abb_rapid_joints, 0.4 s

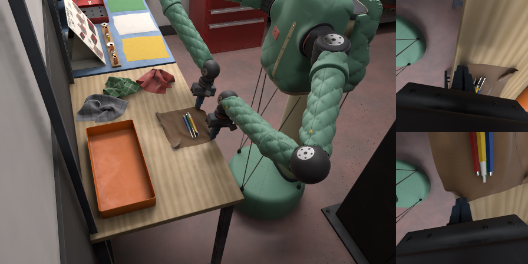R joints 99 25 -126 133 -122 66 26, 515 -25 878, 23 0 -97, 97 0 23, 2. L joints 82 56 -111 139 51 -75 1, 514 191 878, 23 -2 -97, 97 0 23, 2. Torso joints 732. Base. Camera 966 1176 2011, -25 -65 -72, -95 31 5
T_ROB_R: MoveAbsJ [98.5,25.4,-126.0,132.9,-121.8,66.4,25.7], vmax, fine, tool0;
T_ROB_R: g_MoveTo 1.7;
T_ROB_L: MoveAbsJ [81.8,55.9,-110.6,138.9,51.4,-74.6,0.5], vmax, fine, tool0;
T_ROB_L: g_MoveTo 2.4;
Set_torso [731.8];
Set_base [0.0,0.0,0.0];

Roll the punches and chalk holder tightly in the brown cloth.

T_ROB_R: MoveAbsJ [100.0,26.0,-125.1,132.5,-117.5,65.9,23.0], vmax, fine, tool0;
T_ROB_R: g_MoveTo 0.0;
T_ROB_L: MoveAbsJ [83.4,55.4,-109.7,138.0,56.5,-76.1,-1.4], vmax, fine, tool0;
T_ROB_L: g_MoveTo 0.3;
Set_base [-0.1,0.0,0.0];
